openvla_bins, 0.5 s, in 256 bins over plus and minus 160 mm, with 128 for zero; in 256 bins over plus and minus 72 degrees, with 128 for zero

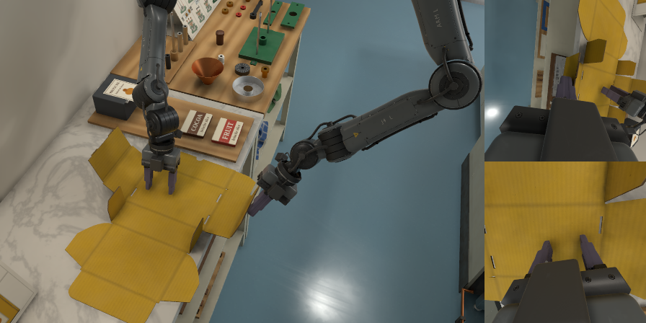R -233 70 1328, -12 85 52, -98 -19 10, 56. L 28 125 1218, -62 69 36, -78 -60 -19, 0. Base. Camera 1078, 5 -65 -75

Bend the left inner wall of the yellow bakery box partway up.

128 128 128 128 128 128 153 79 88 114 128 130 127 1 128 128 128
